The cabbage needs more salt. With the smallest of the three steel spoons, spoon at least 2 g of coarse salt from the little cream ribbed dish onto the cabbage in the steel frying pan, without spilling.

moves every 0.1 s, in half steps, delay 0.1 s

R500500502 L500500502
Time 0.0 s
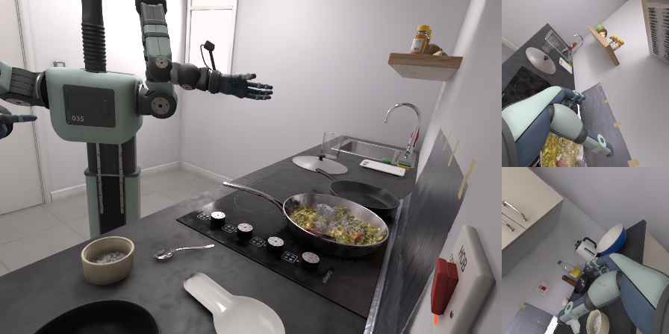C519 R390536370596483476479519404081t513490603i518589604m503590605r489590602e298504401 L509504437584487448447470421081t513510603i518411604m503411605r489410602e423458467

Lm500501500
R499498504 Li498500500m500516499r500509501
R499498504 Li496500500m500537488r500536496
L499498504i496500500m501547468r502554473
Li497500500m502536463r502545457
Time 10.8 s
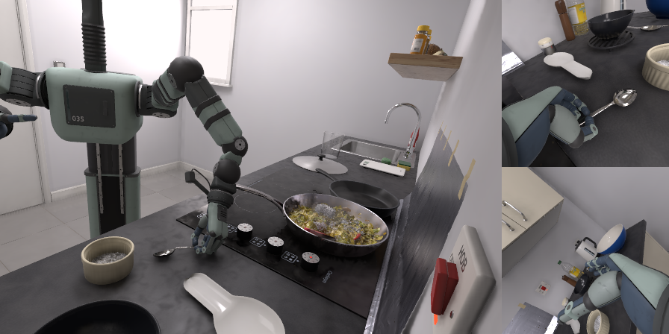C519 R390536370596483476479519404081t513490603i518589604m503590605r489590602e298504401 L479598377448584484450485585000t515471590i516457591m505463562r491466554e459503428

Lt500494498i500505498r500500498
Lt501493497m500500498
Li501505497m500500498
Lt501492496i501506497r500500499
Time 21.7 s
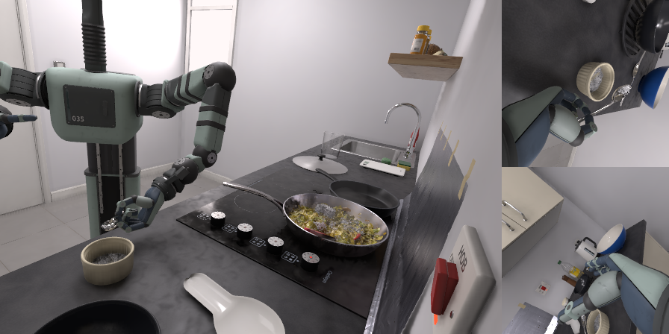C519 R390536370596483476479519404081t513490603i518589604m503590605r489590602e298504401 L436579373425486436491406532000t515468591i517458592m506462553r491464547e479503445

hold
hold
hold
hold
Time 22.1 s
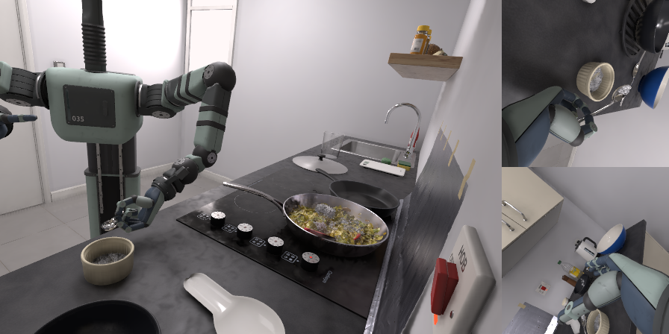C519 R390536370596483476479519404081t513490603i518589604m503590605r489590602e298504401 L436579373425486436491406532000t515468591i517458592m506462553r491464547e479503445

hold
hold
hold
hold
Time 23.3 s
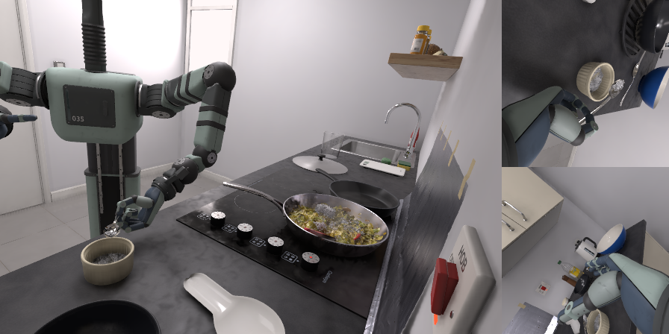C519 R390536370596483476479519404081t513490603i518589604m503590605r489590602e298504401 L436579373425486436491406532000t517468590i518457592m506462553r491464547e479503445

Lt501490494i500509494
hold
hold
hold
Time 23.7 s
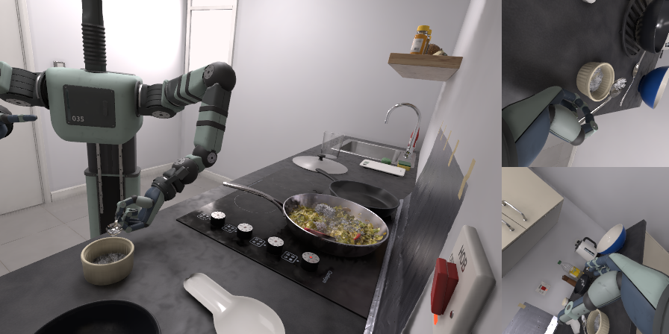C519 R390536370596483476479519404081t513490603i518589604m503590605r489590602e298504401 L436579373425486436491406532000t517468590i517457592m506462553r491464547e479503445

hold
hold
hold
hold
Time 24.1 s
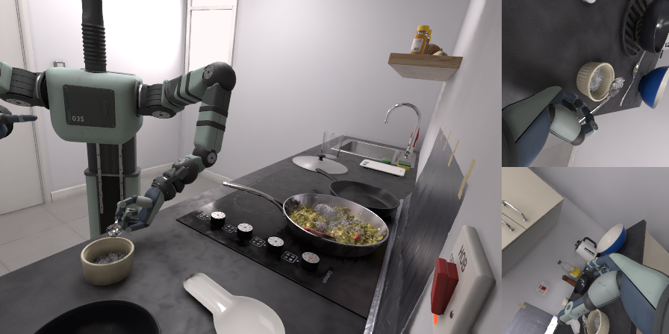C519 R390536370596483476479519404081t513490603i518589604m503590605r489590602e298504401 L436579373425486436491406532000t517468590i517457592m506462553r491464547e479503445

L494496501506494501500
L486492502514488502500
L478486501521482505500
L474486500525478506500
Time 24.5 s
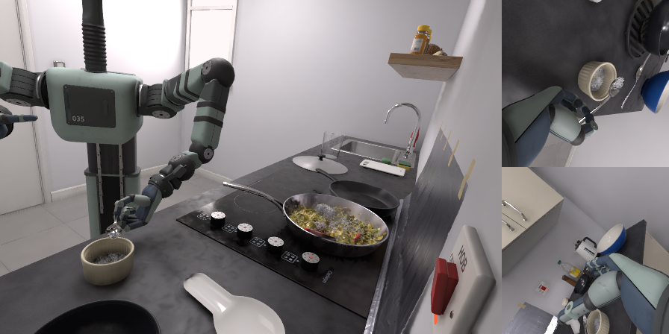C519 R390536370596483476479519404081t513490603i518589604m503590605r489590602e298504401 L434578372430491429490403522000t517468590i517457592m506462553r491464547e476498445

L473486496529476506500
L475486494529474506500
L474486492529474508500
L476488491529476508500
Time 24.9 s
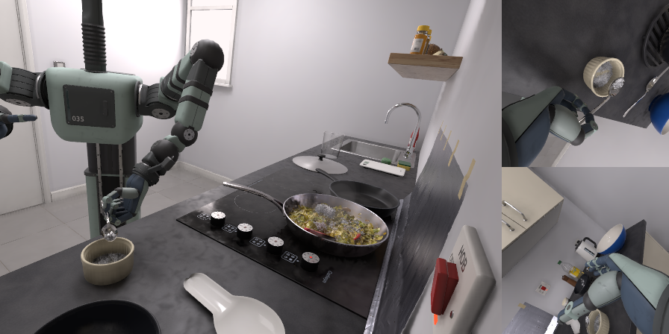C519 R390536370596483476479519404081t513490603i518589604m503590605r489590602e298504401 L429576371444505417493400499000t517468590i517457592m506462553r491464547e467488444

L482488491530480510500
L491492491530486514500
L499496492531492520500t500491495
L505498493530498524500
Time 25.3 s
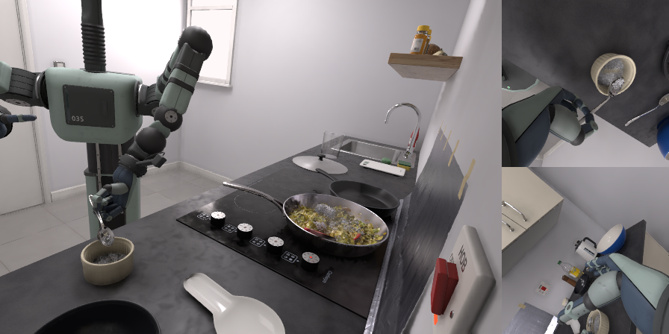C519 R389536370596483476479519404081t513490603i518589604m503590605r489590602e298504401 L426575368452520415504403476000t517468590i517457592m506462553r491464547e462483443

L509500493530500526500
L509502493528500524500
L507506493523500521500
L505510495516500514500
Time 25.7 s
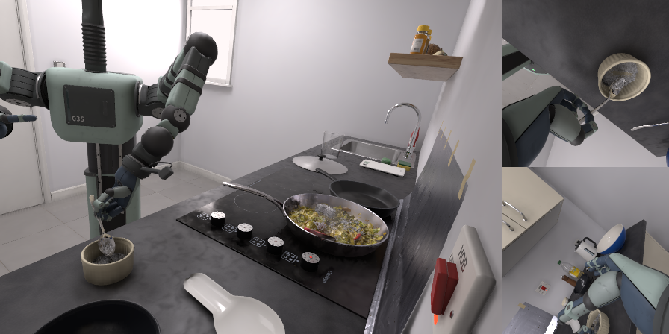C519 R390536370596484476479519404081t513490603i518589604m503590605r489590602e298504401 L428576367448528419520412456000t517468590i517457592m506462553r491464547e466488443

L503512495511500508500
L503512495507500507500
L507508493
L512504488
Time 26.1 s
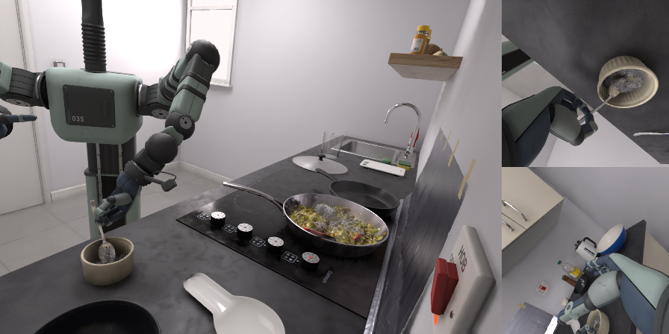C519 R390536370596483476479519404081t513490603i518589604m503590605r489590602e298504401 L430579365446530421524416451000t517468590i517457592m506462553r491464547e468492441

L514502484498500498500
L514500484
L514500484497500496500
L512500488495500497500
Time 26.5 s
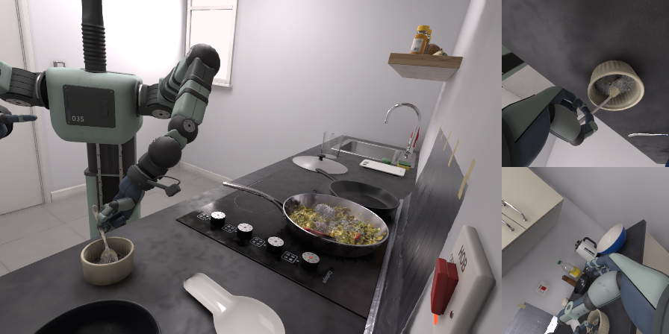C519 R390536370596483476479519404081t513490603i518589604m503590605r489590602e298504401 L433579361447530421523415452000t517468590i517457592m506462553r491464547e468494439

L507500493493500497500e493504491
L504500497493500495500
L498502502488500490500
L493502509484500486500
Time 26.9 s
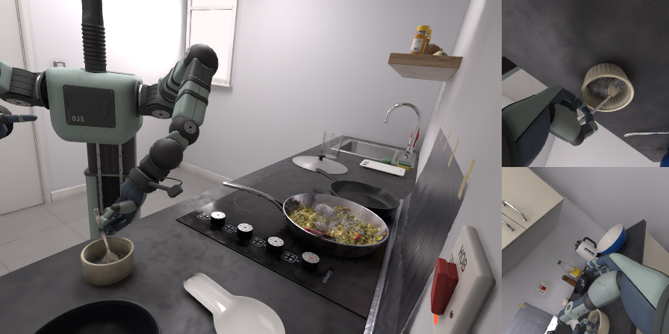C519 R390536370596483476479519404081t513490603i518589604m503590605r489590602e298504401 L434580360448528419520412457000t517468590i517457592m506462553r491464547e466493439

L490502514479500483500
L490502514477500479500
L490502514474500476500
L490502516472500476500
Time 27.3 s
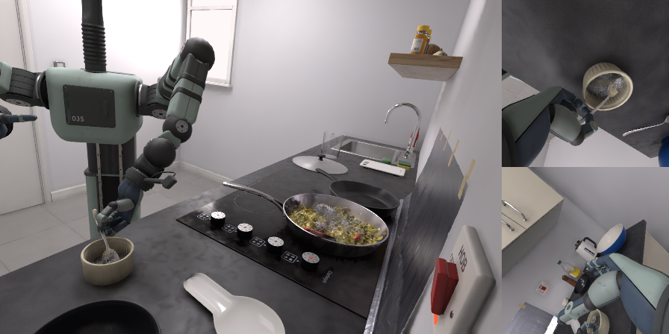C519 R390536370596483476479519404081t513490603i518589604m503590605r489590602e298504401 L432581362451521415506404473000t517468590i517457592m506462553r491464547e463489439

L488500516470500476500
L488500516470500476500
L488502514470500474500
L490502514470500474500
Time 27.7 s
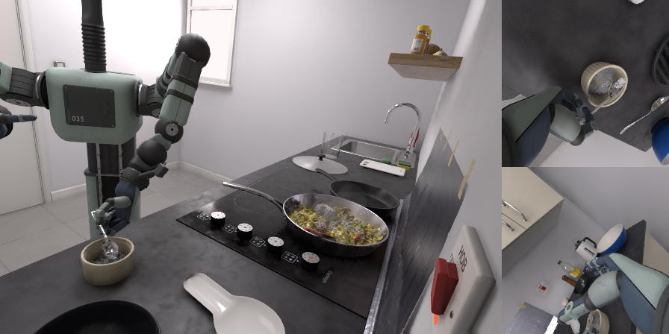C519 R390536370596483476479519404081t513490603i518589604m503590605r489590602e298504401 L430581365454510412489401494000t517468590i517457592m506462553r491464547e460489438

L490500514470500474500
L490496514470500476500
L490492512470502476500
L493488509472500478500t499491495
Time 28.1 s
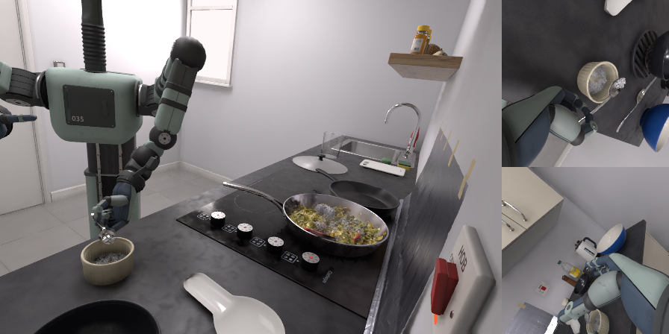C519 R390536370596483476479519404081t513490603i518589604m503590605r489590602e298504401 L428580367454499411471406516000t517468590i517457592m506462553r491464547e459492434

L497488509477500483500
L497488507484500488500
L499490504491500493500
hold
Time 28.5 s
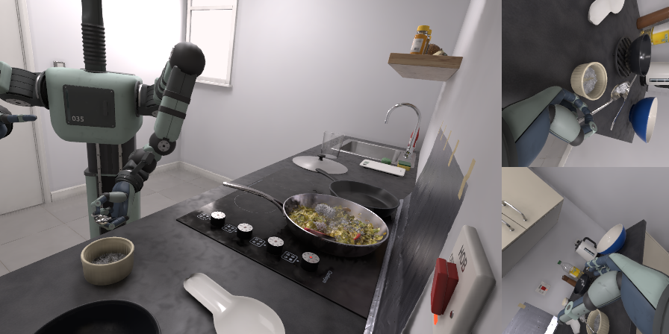C519 R390536370596483476479519404081t513490603i518589604m503590605r489590602e298504401 L427578368454492411462412527000t515468590i517457592m506462553r491464547e459494433

hold
hold
hold
hold
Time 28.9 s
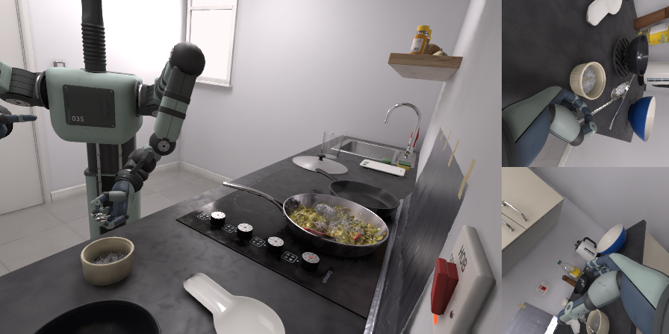C519 R390536370596483476479519404081t513490603i518589604m503590605r489590602e298504401 L427577368454492412462412528000t515468590i517457592m506462553r491464547e459494433

L502500502
hold
hold
hold
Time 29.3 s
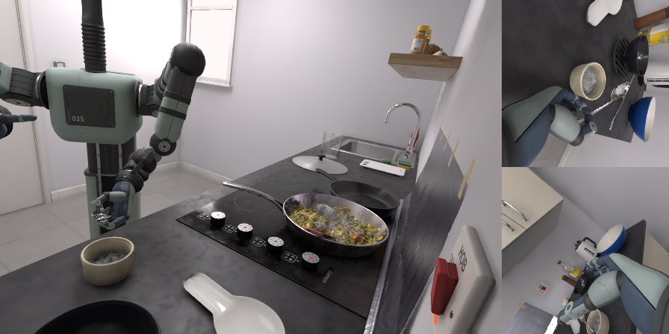C519 R390536370596483476479519404081t513490603i518589604m503590605r489590602e298504401 L428578368454492412462412528000t515468590i517457592m506462553r491464547e459495433

hold
hold
hold
hold
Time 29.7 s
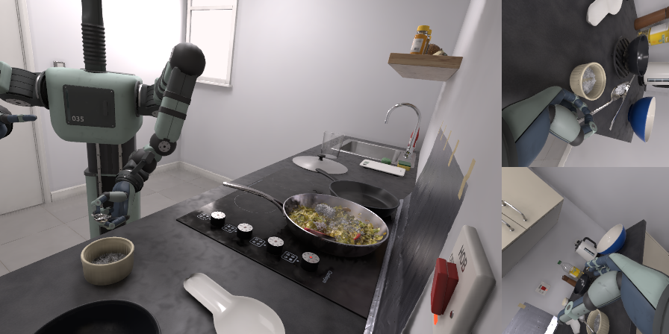C519 R390536370596483476479519404081t513490603i518589604m503590605r489590602e298504401 L427578368454492412462412528000t515468590i517457592m506462553r491464547e459495433

hold
hold
hold
hold
L505494505500498500500
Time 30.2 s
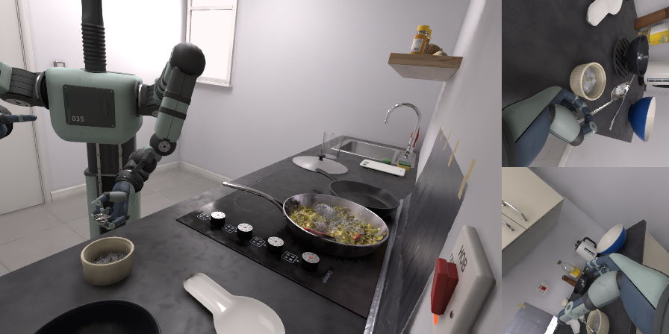C519 R390536370596483476479519404081t513490603i518589604m503590605r489590602e298504401 L427578368454492412462412528000t515468590i517457592m506462553r491464547e459495433

L511490508500494502500
L527478516501488506500i502510493
L542466522503482510500e511464533
L557456528504478512500e511450547
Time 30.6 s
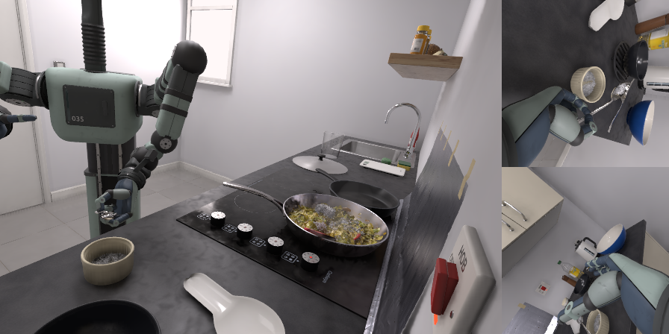C519 R390536370596483476479519404081t513490603i518589604m503590605r489590602e298504401 L432575370460492409463410524000t515468590i516458592m506462553r491464547e461490437

L565448531504474514500e509446557
L572448532502472514500e507446562
L573452531502470514500t502490494i503511492e503452558
L577464531502470512500t502488493i503513491e502460552
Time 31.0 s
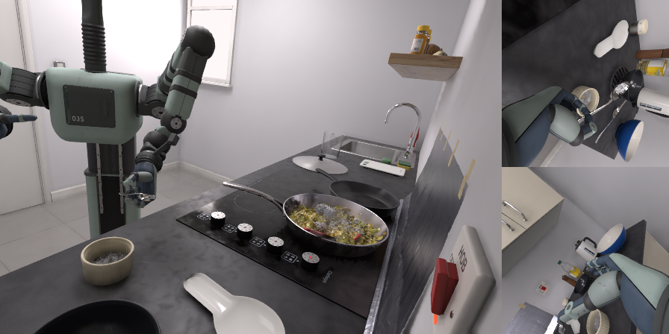C519 R390536370596483476480519404081t513490603i518589604m503590605r489590602e298504401 L447565375479491403468406515000t515468590i516458592m506462553r491464547e463479450

L579474529501470508500t502486491i503514489e502472542
L583484528501470506500t502484490i504515488e503482532
L585490530501470504500t502482488i504517486
L588492531500470502500t503483489i504516487
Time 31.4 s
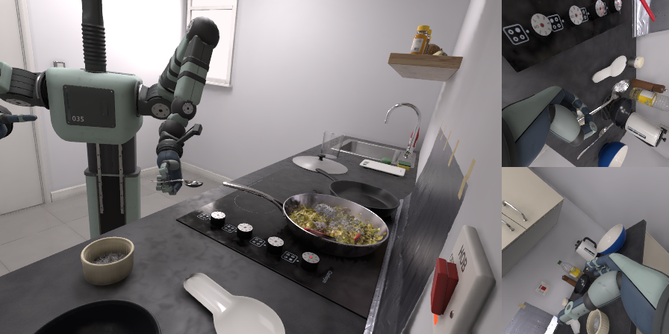C519 R390536370596483476479519404081t513490603i518589604m503590605r489590602e298504401 L465560381501492400472404507000t515467590i516458591m506462553r491464547e464474459

L588492531500470502500
L587492529501470504500t503485490i504515488
L589492529501470504500t502483489i504516487
L591492529501470504500t502482488i504517486
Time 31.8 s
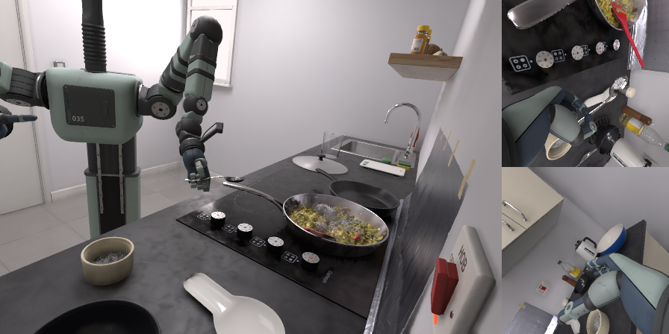C519 R390536370596483476479519404081t513490603i518589604m503590605r489590602e298504401 L485559387523493403473404500000t515467590i516458591m506462553r491464547e466473464

L591492529500470502500
L591492529500470502500
L591492527501470504500
L589492525501470506500t502484489i504516487
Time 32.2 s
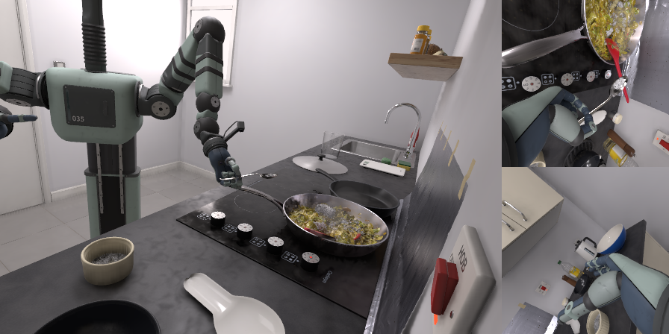C519 R390536370596483476479519404081t513490603i518589604m503590605r489590602e298504401 L505557393544494410476403494000t515467590i516458591m506462553r491464547e467473466

L584492524499472508500t502482488i504517486e507506495
L574494519496472513500
L563496513492472517500t502484489i504516487
L554496508491472522500t502486492i503514490
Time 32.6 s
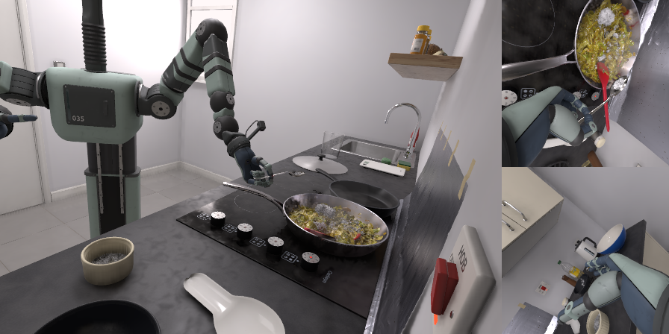C519 R390536370596484476479519404081t513490603i518589604m503590605r489590602e298504401 L524557397562498422486401492000t515467590i516458591m506462553r491464547e470474466

L550496507489472524500t501490494i502510493m500500499r500499499
L550496507490472526500t501492496i502509495
L552498506489474524500i502509494e537528521
L554498508488474526500e554542536
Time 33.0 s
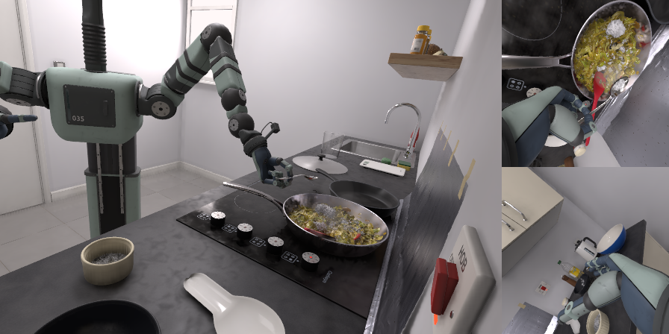C519 R390536370596483476479519404081t513490603i518589604m503590605r489590602e298504401 L535557398577505436505400497000t515468590i516458592m506462552r491463546e475478469

L554498510488474526500e554548538
L550498513486476526500e547546533
L545496514484480527500e539542531
L538496512482484527500e533540529
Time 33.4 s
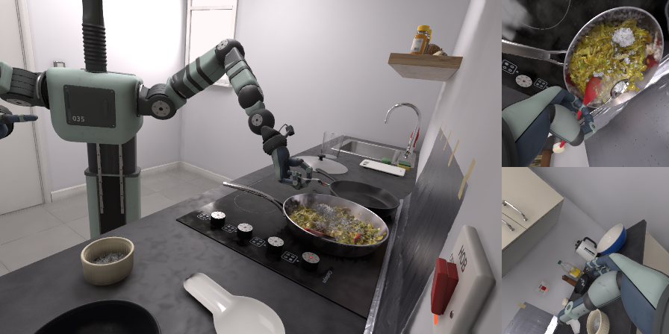C519 R390536370596484476479519404081t513490603i518589604m503590605r489590602e298504401 L547557400585516450524403510000t515468590i516458592m506462552r491463546e485487477

L534496513478488528500
L533496515476490528500
L533496519476490528500e525540531
L531494520476490528500e527550532
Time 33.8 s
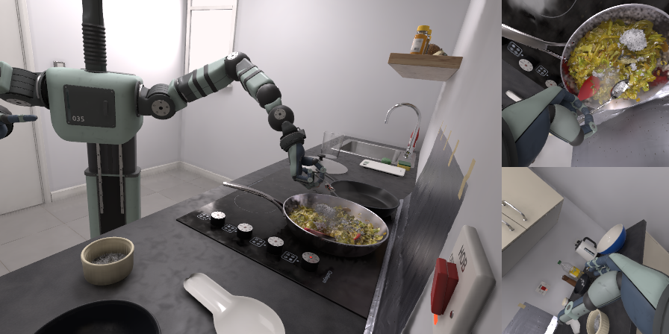C519 R390536370596484476479519404081t513490603i518589604m503590605r489590602e298504401 L556557403585526455542413527000t515468590i516458592m506462552r491463546e491495485

L529492518476492528500e527558530
L523490517474496528500e523558529
L517486516474498528500e518554524
L513484516474500528500e515550516
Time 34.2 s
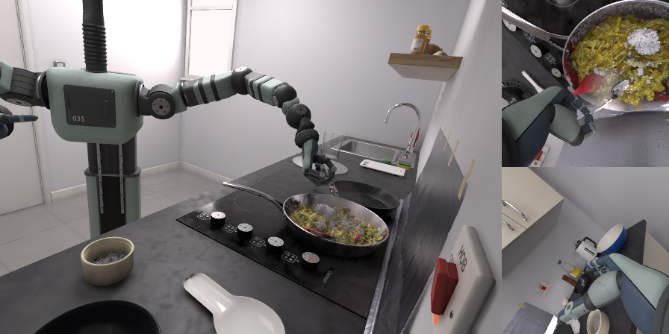C519 R390536370596484476479519404081t513490603i518589604m503590605r489590602e298504401 L562556406581536453557431544000t515468590i516458592m506462552r491463546e496508492

L511484519474500526500e511542508
L511486517477500524500e508534501
L508488515481500519500
L506492511488500514500
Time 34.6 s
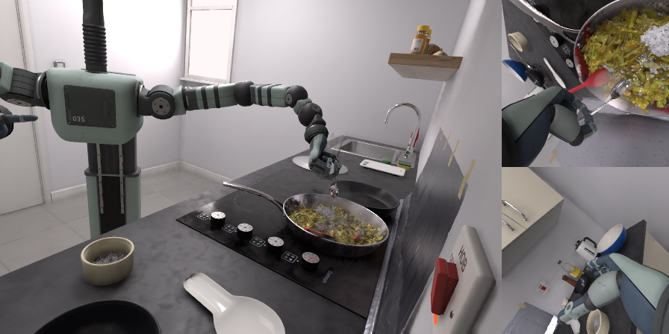C519 R390536370596484476479519404081t513490603i518589604m503590605r489590602e298504401 L565553409573542446568452555000t515468590i516458592m506462552r491463546e498515493

L501492506493500507500
hold
L496496503
hold
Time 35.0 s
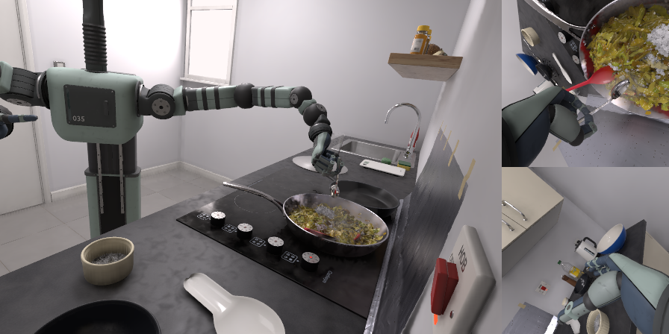C519 R390536370596484476479519404081t513490603i518589604m503590605r489590602e298504401 L566552410571543444571458557000t515468590i516458592m506462552r491463546e498515493

hold
hold
hold
L494496503
L492496503
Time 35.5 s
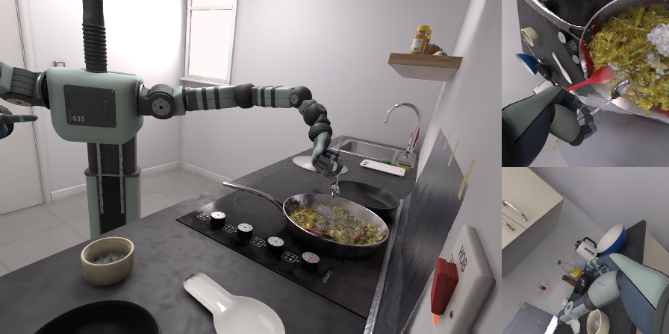C519 R390536370596484476479519404081t513490603i518589604m503590605r489590602e298504401 L566552410571543444570458557000t515468590i516458592m506462552r491463546e498515493

L492496503
hold
hold
L490494501e502508498
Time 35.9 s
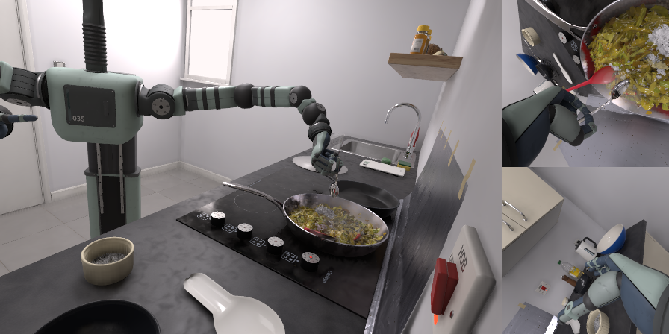C519 R390536370596484476479519404081t513490603i518589604m503590605r489590602e298504401 L565552410571543444570458557000t515468590i516458592m506462552r491463546e498516493

L481492497500504500500e502510500
L462484490500508498500e502514502
L445476482499512496500
L428468477501516496500
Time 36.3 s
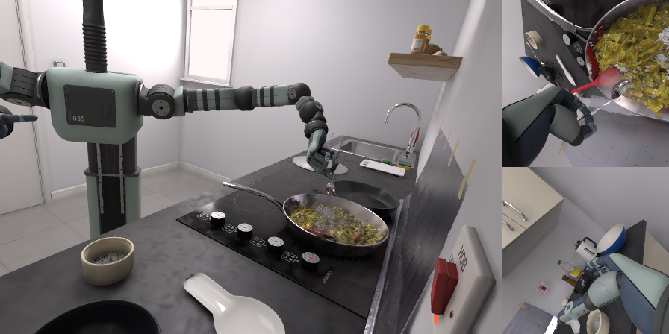C519 R390536370596484476479519404081t513490603i518589604m503590605r489590602e298504401 L559549407569541440573457553000t515468590i516458592m506462552r491463546e498519495

L415464470501520494500e501514508
L408468467501520494500e502516502
L406476468501522494500e502512500
L406482466501522494500e502506498
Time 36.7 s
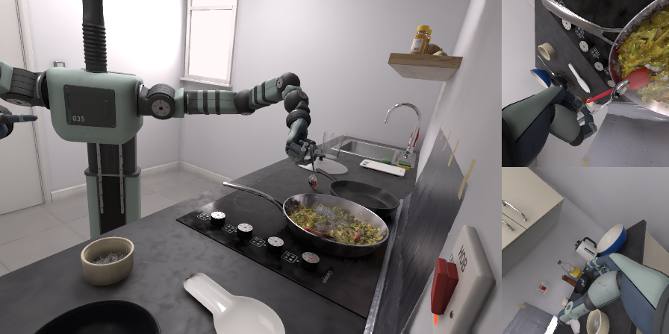C519 R390536370596483476479519404081t513490603i518589604m503590605r489590602e298504401 L540542400561539431577453542000t515468590i516458592m506462552r491463546e499522496

L404486466501522494500
L404490466501522494500
L404490466501524494500
L404498466501524494500
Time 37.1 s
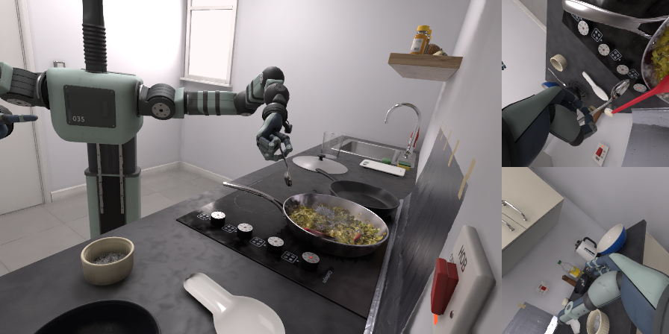C519 R390536370596484476479519404081t513490603i518589604m503590605r489590602e298504401 L520541393551537423581448528000t515468590i516458592m506462552r491463546e499522495

L406500468501522494500
L406504468501522494500
L404506466499524492500
L404510468501524492500
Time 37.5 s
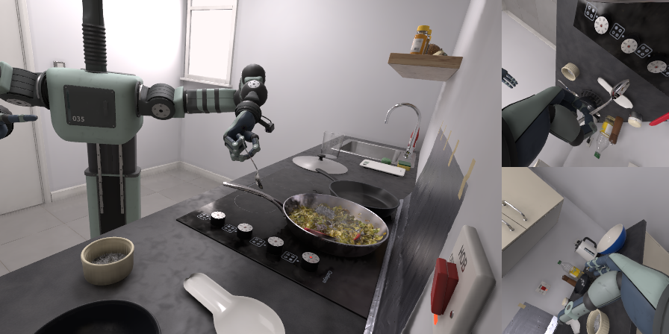C519 R390536370596484476479519404081t513490603i518589604m503590605r489590602e298504401 L500542385540535415581444515000t515468590i516458592m506462552r491463546e498518492

L404510468501522494500
L406510468501522494500
L404510468501522494500
L404512466501524492500
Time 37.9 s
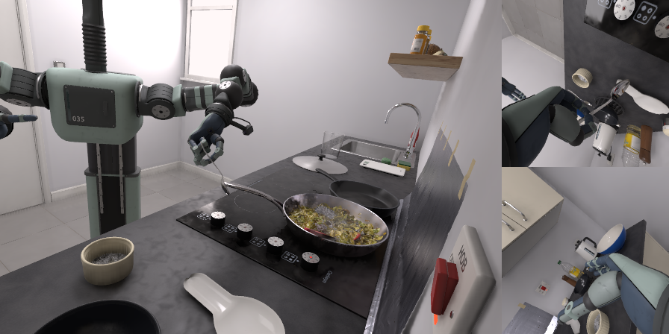C519 R390536370596484476479519404081t513490603i518589604m503590605r489590602e298504401 L479545377527535410580440501000t515468590i516458592m506462552r491463546e497511485

L406514468501524492500
L408516469501522494500
L411520471499522494500
L417524472499520494500
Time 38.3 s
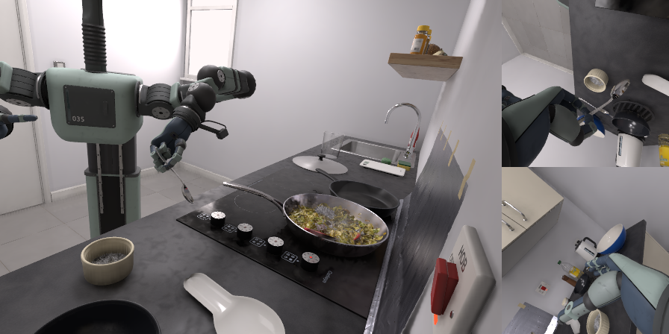C519 R390536370596483476479519404081t513490603i518589604m503590605r489590602e298504401 L459549370514534407575436487000t515468590i516458592m506462552r491463546e493505474

L419530472501520494500
L423532473501520494500
L425534475501518494500
L425534475499518494500e472502435
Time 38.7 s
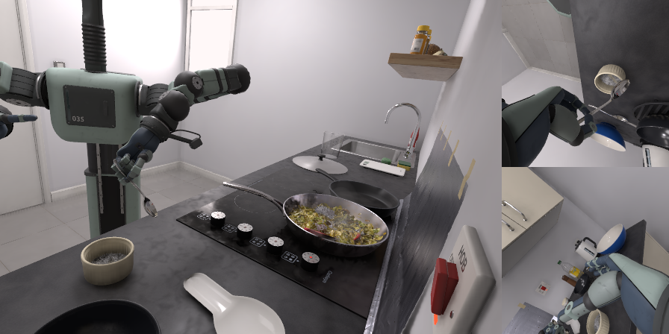C519 R390536370596483476479519404081t513490603i518589604m503590605r489590602e298504401 L442556364502535406570433476000t515468590i516458592m506462552r491463546e488502461

L428532477499518494500e470506438
L436528479501516496500
L447522484501514496500
L464514489499510496500
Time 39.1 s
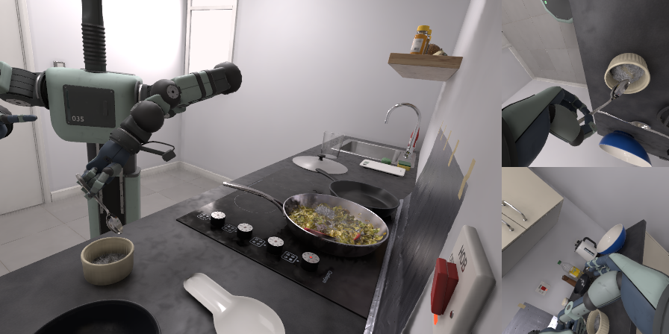C519 R390536370596483476479519404081t513490603i518589604m503590605r489590602e298504401 L428562359492535407564430468000t515468590i516458592m506462552r491463546e482502449

L481508495
hold
hold
hold
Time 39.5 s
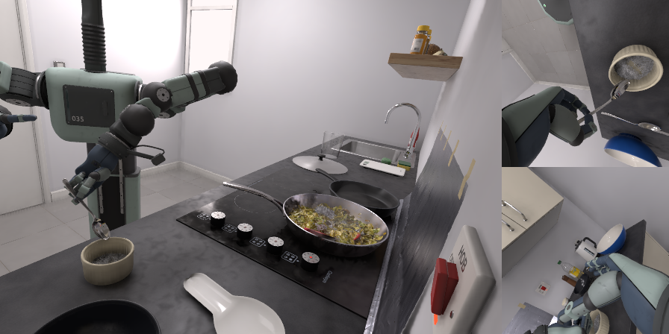C519 R390536370596483476479519404081t513490603i518589604m503590605r489590602e298504401 L426564358490535407563430467000t515468590i516458592m506462552r491463546e480502447

hold
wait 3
L502500502
hold
hold
